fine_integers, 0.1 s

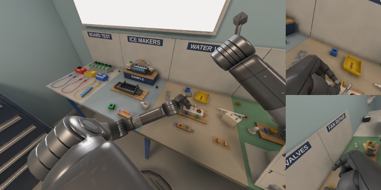R 631 61 365, 70 42 -57, 51 -86 0, 26, tips 15 18 125, 15 76 126, 7 44 74, -9 40 66, -21 39 60. L 577 126 88, 58 -57 -58, -70 -71 0, 1, tips 15 -35 124, 16 -56 125, 7 -45 63, -10 -43 56, -22 -42 51. Base. Head 42 42. Camera 73 58 572, 52 50 -69, 67 -74 -3
63084,6093,36492,-24960,-6878,-12983,2648,1524,1830,12468,1513,7575,12557,663,4380,7446,-945,4026,6585,-2134,3892,5973,57677,12599,8772,23307,-9497,12077,101,1513,-3480,12384,1601,-5621,12514,677,-4542,6250,-1012,-4325,5570,-2186,-4163,5053,0,0,0,7412,7336

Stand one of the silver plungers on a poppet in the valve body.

63062,5917,36962,-25029,-6782,-13000,2658,1536,1809,12468,1516,7580,12555,661,4380,7393,-946,4037,6519,-2127,3902,5980,58029,12527,8612,23256,-9562,12078,0,1688,-4874,11899,1792,-4273,11978,674,-4538,6232,-1024,-4352,5550,-2145,-4164,5051,4,-2,1,7391,7342
